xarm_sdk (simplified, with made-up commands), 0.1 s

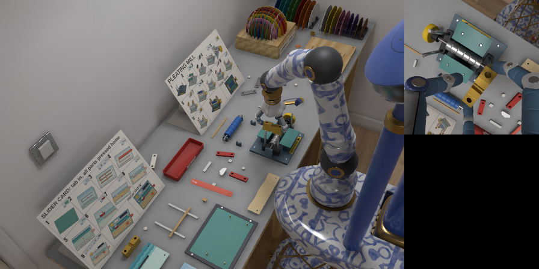R 355 -186 174, 0 -21 -98, -1 98 -20, 62, tips 0 -23 142, 43 18 146, -43 18 146. Base. Camera -66 815 1290, 42 -54 -73, -84 -53 -9
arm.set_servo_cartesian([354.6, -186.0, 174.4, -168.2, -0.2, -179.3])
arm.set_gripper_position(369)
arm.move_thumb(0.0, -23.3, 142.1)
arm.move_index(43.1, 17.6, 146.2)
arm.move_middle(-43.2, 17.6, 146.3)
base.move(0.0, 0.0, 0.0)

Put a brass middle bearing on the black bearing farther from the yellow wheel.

arm.set_servo_cartesian([354.2, -184.4, 174.3, -165.0, -0.4, -179.3])
arm.set_gripper_position(280)
arm.move_thumb(0.0, -22.4, 142.6)
arm.move_index(22.3, 13.3, 142.7)
arm.move_middle(-22.7, 13.0, 142.8)
base.move(0.0, 0.1, 0.0)
